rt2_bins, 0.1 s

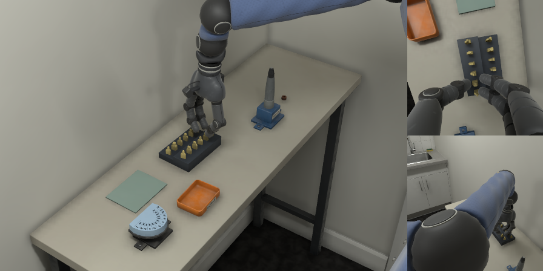R 847 -122 76, 2 7 -100, 100 -3 1, 16, tips 0 -20 177, 15 19 178, -15 18 178. Base. Camera -181 795 1126, 59 -52 -62, -67 -75 0

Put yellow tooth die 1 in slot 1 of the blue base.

0 128 128 126 128 128 128 229 128 128 128 128 128 128 128 128 128 128 128 128
